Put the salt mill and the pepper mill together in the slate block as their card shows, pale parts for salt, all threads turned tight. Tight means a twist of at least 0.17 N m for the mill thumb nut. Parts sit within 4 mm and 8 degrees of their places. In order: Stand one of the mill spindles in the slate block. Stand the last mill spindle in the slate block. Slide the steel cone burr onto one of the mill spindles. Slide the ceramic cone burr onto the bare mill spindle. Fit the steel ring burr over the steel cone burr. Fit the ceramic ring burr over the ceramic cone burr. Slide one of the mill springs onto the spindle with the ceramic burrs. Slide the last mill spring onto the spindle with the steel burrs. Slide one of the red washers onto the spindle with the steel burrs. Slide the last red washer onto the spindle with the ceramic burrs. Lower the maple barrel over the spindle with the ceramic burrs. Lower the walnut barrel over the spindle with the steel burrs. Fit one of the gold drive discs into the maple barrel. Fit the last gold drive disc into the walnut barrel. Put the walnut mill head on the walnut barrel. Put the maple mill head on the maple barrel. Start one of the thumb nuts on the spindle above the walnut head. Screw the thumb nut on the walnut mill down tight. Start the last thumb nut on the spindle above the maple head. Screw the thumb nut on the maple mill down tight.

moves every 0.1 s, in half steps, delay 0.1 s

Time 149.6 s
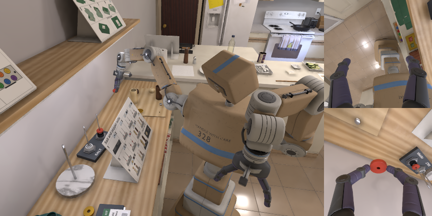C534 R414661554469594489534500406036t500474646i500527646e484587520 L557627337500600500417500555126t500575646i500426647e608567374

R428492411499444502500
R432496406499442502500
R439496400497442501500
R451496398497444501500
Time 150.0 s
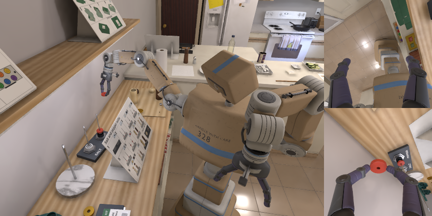C534 R399659535476595478569500427036t500474646i500527646e472592515 L557627337500600500417500555126t500575646i500426647e608567374

R457498392497444501500
R468498388499446502500
R478498385499448502500
R490496386497450501500
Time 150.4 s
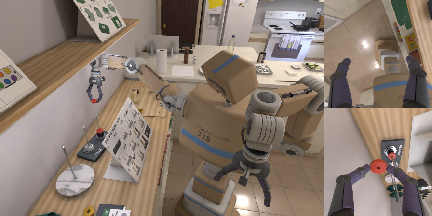C534 R389659513487595470591500459036t500474646i500527646e461598507 L557627337500600500417500555126t500575646i500426647e608567374

R499496385497452501500
R505496381497456501500
R508496380497458501500
R509494383497462501500
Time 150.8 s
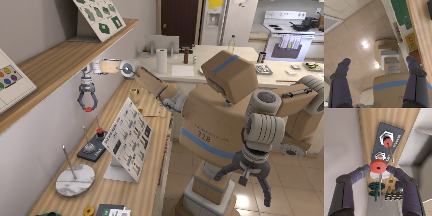C534 R388659489498595468600499492036t500474646i500527646e456597498 L557627337500600500417500555126t500575646i500426647e608567375

R510496385497468501500
R508496400497476501500
R508500421497484501500
R508502449497492501500
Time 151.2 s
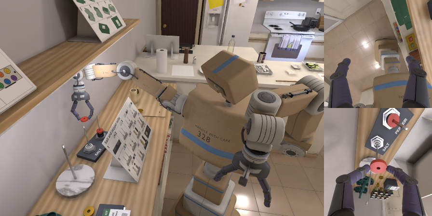C534 R389659466506595468599499516036t500474646i500527646e453596487 L557627337500600500417500555126t500575646i500426647e608567375

R506500479
R504496495t500506498i500491498
Rt500503499i500495499
hold
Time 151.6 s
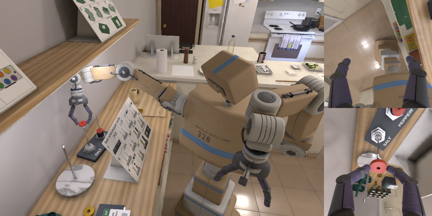C534 R389660460507594467598500520036t500474646i500527646e453596485 L557627337500600500417500555126t500575646i500426647e608566375

R502502505t500504499
R499510513
R498520516
R500526511
